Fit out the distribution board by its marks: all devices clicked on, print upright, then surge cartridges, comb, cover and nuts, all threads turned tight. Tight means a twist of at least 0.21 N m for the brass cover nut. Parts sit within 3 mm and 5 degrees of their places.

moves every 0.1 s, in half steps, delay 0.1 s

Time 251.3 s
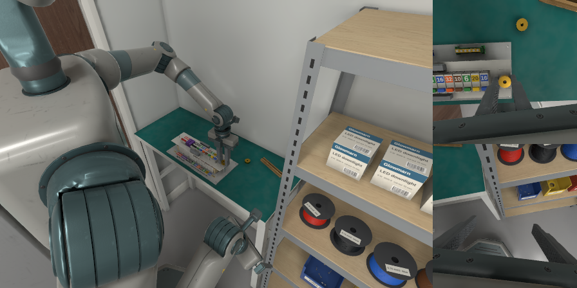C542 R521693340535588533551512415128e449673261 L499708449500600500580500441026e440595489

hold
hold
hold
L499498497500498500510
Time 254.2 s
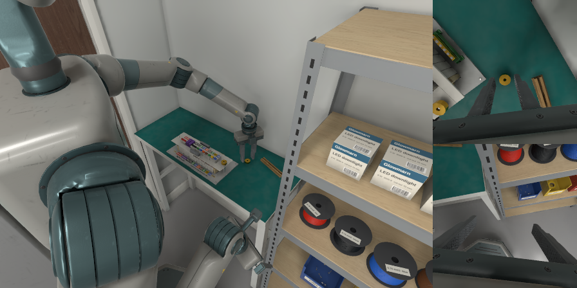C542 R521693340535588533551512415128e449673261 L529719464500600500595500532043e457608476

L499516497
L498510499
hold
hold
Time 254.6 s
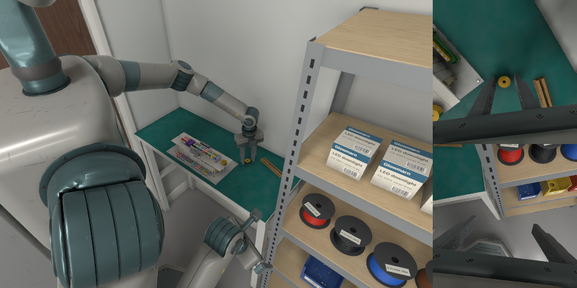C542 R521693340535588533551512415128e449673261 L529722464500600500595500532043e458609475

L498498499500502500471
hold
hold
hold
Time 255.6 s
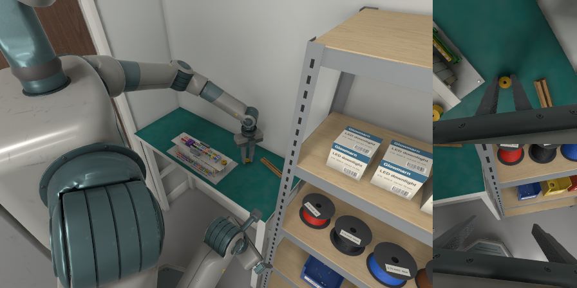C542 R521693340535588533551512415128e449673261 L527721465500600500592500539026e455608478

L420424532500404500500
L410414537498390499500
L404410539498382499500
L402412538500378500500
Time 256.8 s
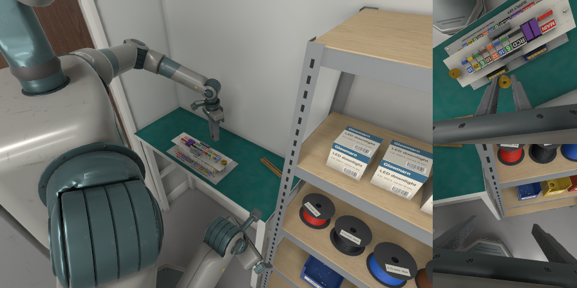C542 R521693340535588533551512415128e449673261 L487696482500600500446500584026e411593495

L404498539500378500500
L402498538500378500500
L402498538500378500500
L402498538500378500500
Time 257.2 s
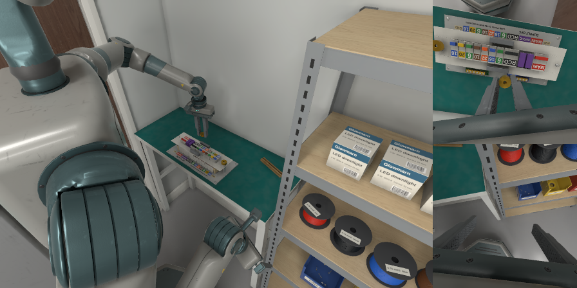C542 R521693340535588533551512415128e449673261 L472696489500600500406500533026e397590495

L404496539500378500500
L404496539500378500500
L404496539500378500500
L407498538500382500500
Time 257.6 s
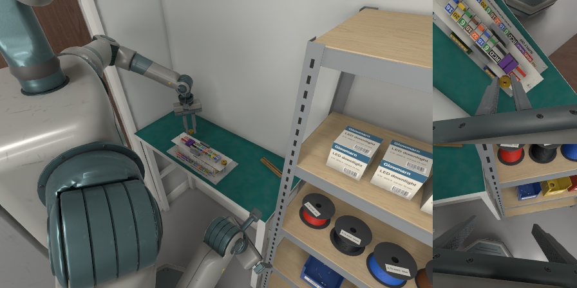C542 R521693340535588533551512415128e449673261 L457696495500600500405500468026e383587494

L417510533500398500500
L435522527500418500500
L458530516500446500500
L476532508502470501500
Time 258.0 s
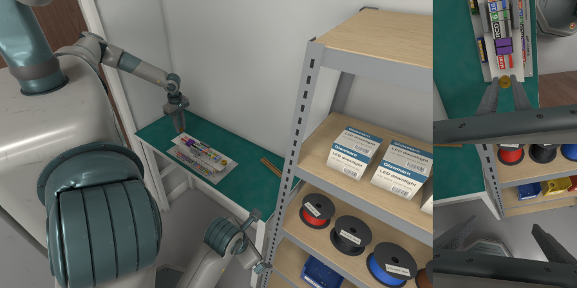C542 R521693340535588533551512415128e449673261 L443698501500600500442500419026e373584491

L489524502
hold
L499502497500498500500
L499498497
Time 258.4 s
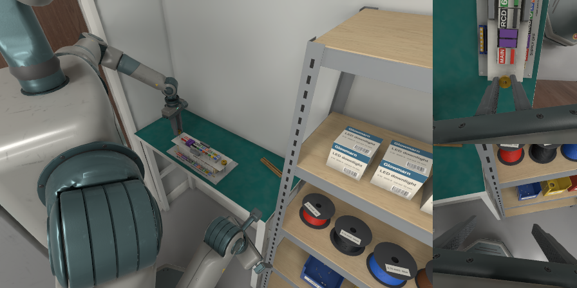C542 R521693340535588533551512415128e449673261 L441702502500600501449501414026e373585491

hold
hold
L499504497e507498503
L498512495
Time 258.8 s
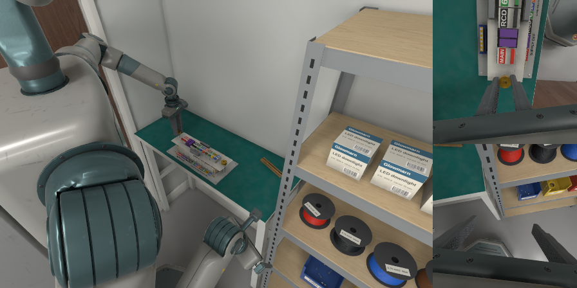C542 R521693340535588533551512415128e449673261 L441702502500600500450500414026e373585491

L498514495
L498514495
L499512497
L499514497
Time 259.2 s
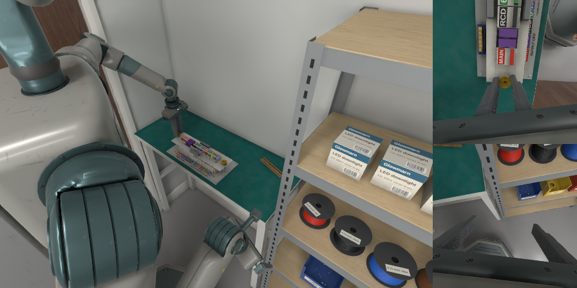C542 R521693340535588533551512415128e449673261 L441705502500600500450500414026e374585492

L501512498
L499512497
L499510497500500500500
hold
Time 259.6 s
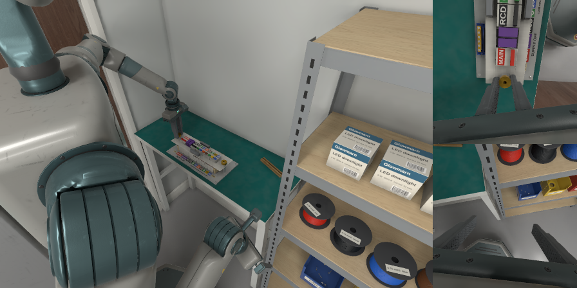C542 R521693340535588533551512415128e449673261 L441707502500600500449500414026e375586492

L498504499
hold
hold
L498504499500544500500
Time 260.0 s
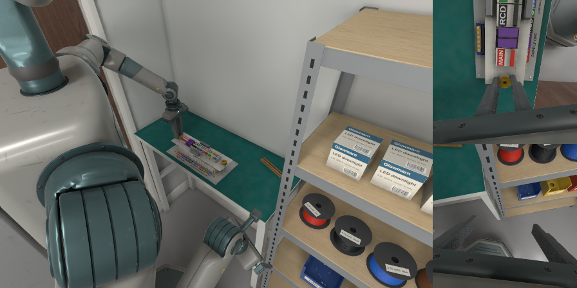C542 R521693340535588533551512415128e449673261 L441707502500600500450500414026e376586492

L498504499500590500500
L498504499500628500500
L498504499500642500500
L498504499500648500500
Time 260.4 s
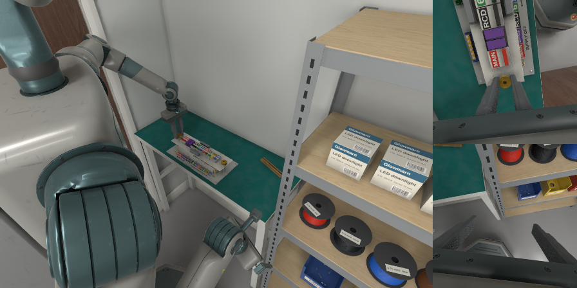C542 R521693340535588533551512415128e449673261 L441707502500600500423500436026e376586492

L498504499500650500500e507496503
L498504499500650500500
L498504499500650500500
L500504500500650500500
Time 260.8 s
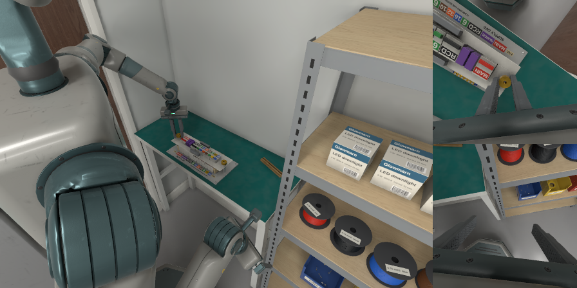C542 R521693340535588533551512415128e449673261 L441707502500600500401500510026e376586492

L500504500500650500500
L500504500500650500500
L500504500500650500500
L501504498500650500500
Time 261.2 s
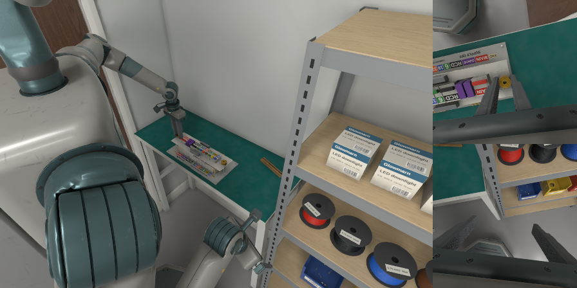C542 R521693340535588533551512415128e449673261 L441707502500600500446500584026e376586492

L501504498500652500500e507496503
L501504498500652500500
L501504498500652500500
L501504498500650500500
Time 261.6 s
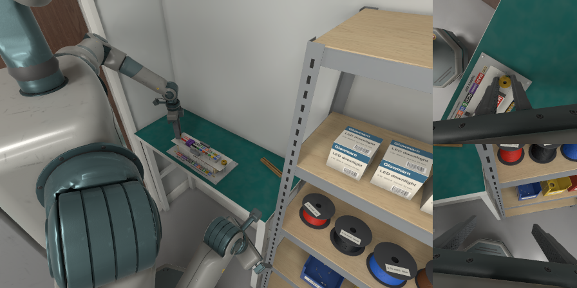C542 R521693340535588533551512415128e449673261 L441707502500600500524500597026e377585492

L501502498500650500500
L501502498500650500500
L501502498500650500500e507496503
L501502498500650500500
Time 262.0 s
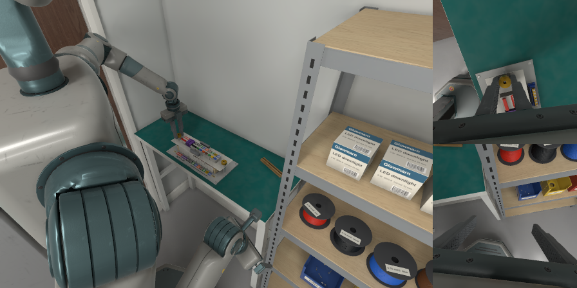C542 R521693340535588533551512415128e449673261 L441707502500600500587500550026e377585493

L499502497500650500500
L499502497500652500500
L499502497500652500500
L499502497500652500500
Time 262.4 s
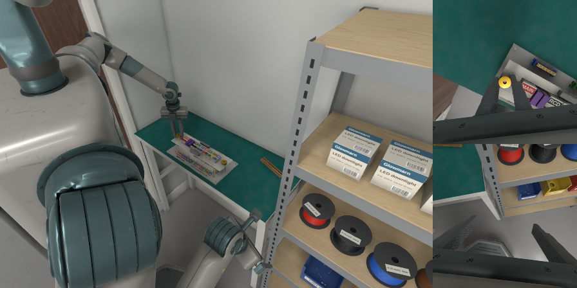C542 R521693340535588533551512415128e449673261 L441708502500600500598500482026e377584493

L499502497500642500500
L499502497500606500500
L499502497500554500510
L499502497500482500500e504496501
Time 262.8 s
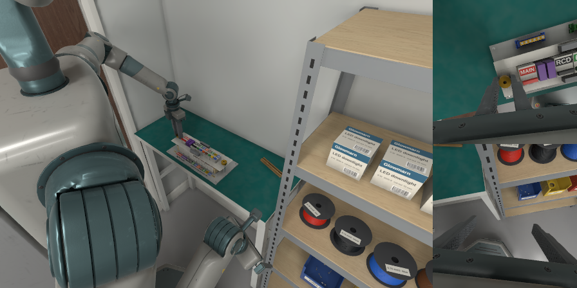C542 R521693340535588533551512415128e449673261 L441708502500600500556500417026e378584493

L499502497500422500500
L499498497500380500500
L501496498500360500500
L499496497500354500500
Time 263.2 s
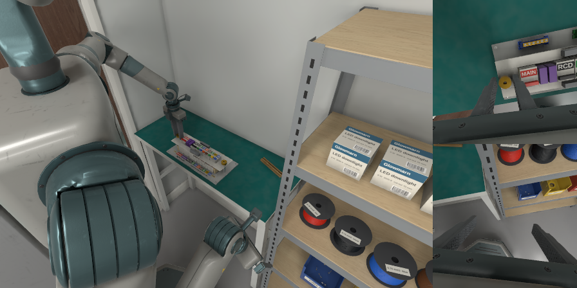C542 R521693340535588533551512415128e449673261 L441708502500600500577500436036e378584493

L499498497500352500500
L499498497500352500500
L499498497500350500500e502500501
L499498497500350500500
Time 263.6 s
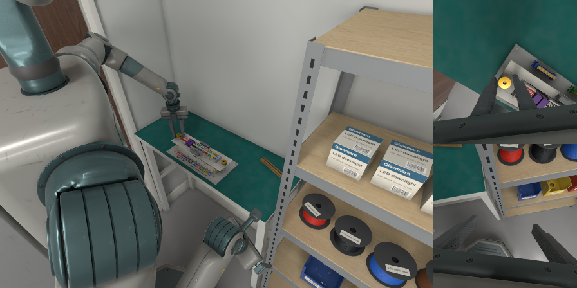C542 R521693340535588533551512415128e449673261 L441708502500600500600500509036e377585493

L501496498500350500500
L499498497500352500500
L499498497502352501500
L499498497502352501500
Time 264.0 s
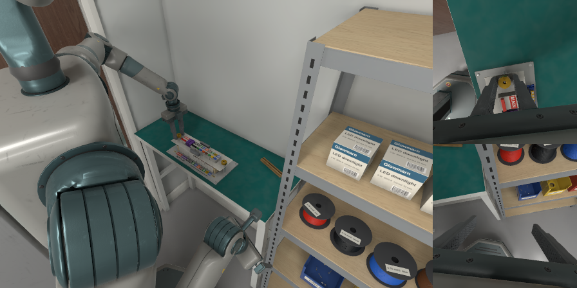C542 R521693340535588533551512415128e449673261 L441708502500600499562500579036e377585493

L499498497500350500500
L501498498500350500500e500500500
L499498497500350500500
L501496498500352500500
